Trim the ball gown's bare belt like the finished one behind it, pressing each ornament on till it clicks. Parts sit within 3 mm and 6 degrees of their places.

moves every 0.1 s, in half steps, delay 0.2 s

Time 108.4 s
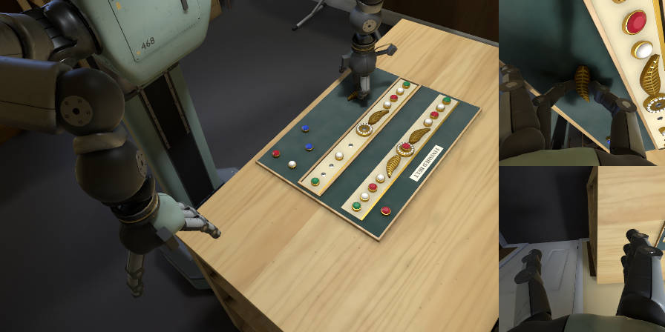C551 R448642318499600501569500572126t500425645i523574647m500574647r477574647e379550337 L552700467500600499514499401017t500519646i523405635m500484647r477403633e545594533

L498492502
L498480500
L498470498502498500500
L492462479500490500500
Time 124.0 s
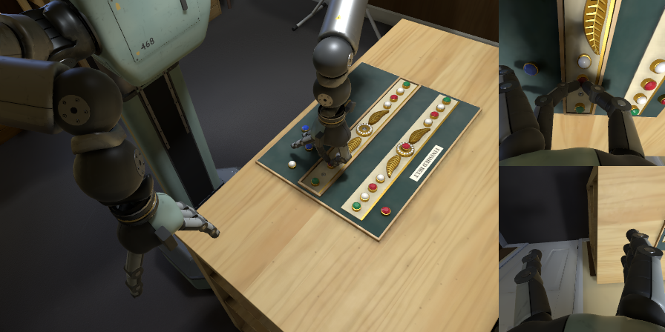C551 R447641318499600501569500572126t500425645i523574647m500574647r477574647e378550337 L523697403501600499573499431003t500509643i523400631m500489645r477399630e547591464

Lt500504502m500501502
L497536507t500504503i500499499
L497534507t500510503m500497503
L497520507t500515503m500492503
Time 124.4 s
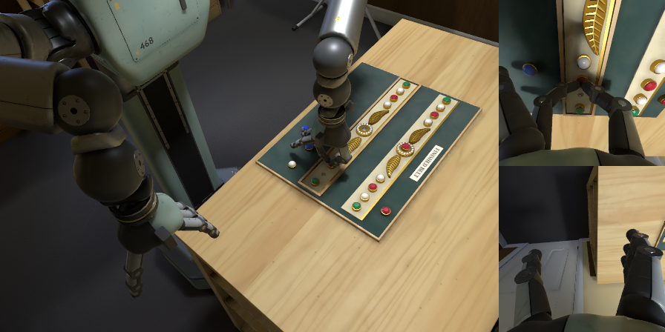C551 R447642318499600501569500572126t500425645i523574647m500574647r477574647e379550337 L523697403501600499573499431003t500510643i523397629m500489645r477397629e547591464

L497506507t500521503m500486503
L499490504t500523503m500482503
L495474505t500514501m500480504
L477466507t500501500m500492501
L455470510t500495499m500501499
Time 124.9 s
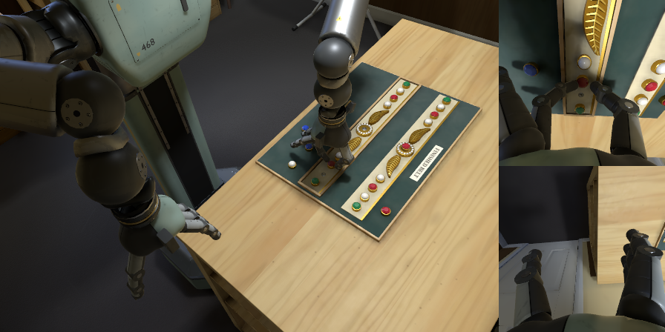C551 R448642317499600501569500572126t500425645i523574647m500574647r477574647e378550337 L523696403500600500573500431032t500528646i523397629m500478647r477397629e548590465

L431484511m500505499
L415496512m500504499e487500466
L419508511e484504461
L437516509e487512468
